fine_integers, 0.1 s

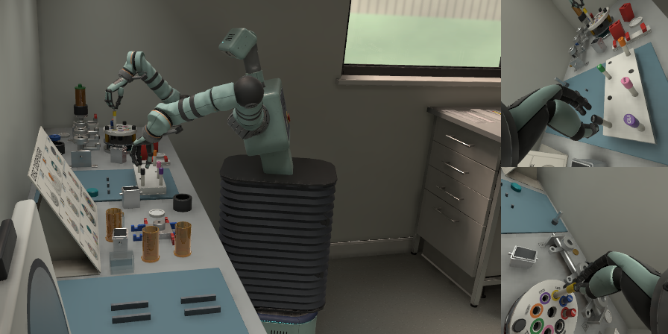R 658 -39 190, 0 0 -100, 77 64 0, 0, tips 13 34 104, 17 45 104, 3 44 104. L 428 397 111, 0 0 -100, -87 50 0, 25, tips 13 -21 104, 21 -58 105, 5 -58 105. Base. Camera -25 2100 713, 6 -95 -32, -99 -8 6
65802,-3876,18957,13288,28445,49,0,1334,3421,10429,1732,4465,10444,349,4387,10394,42808,39709,11071,15711,-27171,-24,2511,1253,-2068,10408,2051,-5843,10528,512,-5836,10472,0,0,0

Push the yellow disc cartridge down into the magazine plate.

65985,-3859,17688,13280,28455,70,0,1368,3502,10374,1722,4354,10403,420,4360,10418,42836,39747,9786,15702,-27168,-37,2528,1265,-2046,10410,2048,-5787,10528,509,-5842,10469,2,-2,-4
